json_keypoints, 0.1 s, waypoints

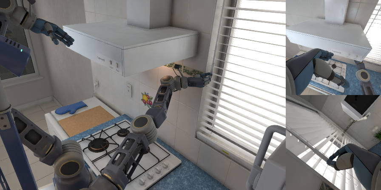R 930 105 649, 96 -4 26, -5 -100 0, 0, tips 14 35 103, 14 47 104, 5 37 59, -9 34 53. L 284 261 859, 48 -59 -64, -67 -73 17, 81, tips 13 10 103, 18 -89 104, 3 -89 105, -11 -90 102. Camera 151 -556 1041, 45 76 -47, 86 -50 1
{"right": {"points": [814.5, 109.9, 618.2, 930.7, 114.7, 649.4, 929.8, 94.7, 649.4], "thumb": [13.8, 34.8, 103.2], "index": [13.7, 47.0, 103.9], "middle": [5.2, 36.8, 59.1], "ring": [-8.6, 34.3, 52.6]}, "left": {"points": [226.2, 331.9, 936.1, 250.6, 224.2, 867.3, 317.5, 297.3, 850.1], "thumb": [12.6, 10.3, 103.3], "index": [17.8, -89.0, 104.3], "middle": [3.4, -89.5, 105.3], "ring": [-10.6, -90.1, 102.1]}}

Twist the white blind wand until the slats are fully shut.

{"right": {"points": [819.3, 104.2, 617.4, 935.4, 112.3, 648.4, 935.0, 91.8, 648.5], "thumb": [13.8, 35.8, 103.2], "index": [13.7, 45.0, 103.9], "middle": [5.1, 36.7, 59.1], "ring": [-8.6, 34.3, 52.7]}, "left": {"points": [226.8, 331.3, 936.0, 251.2, 223.6, 867.2, 318.2, 296.7, 850.1]}}
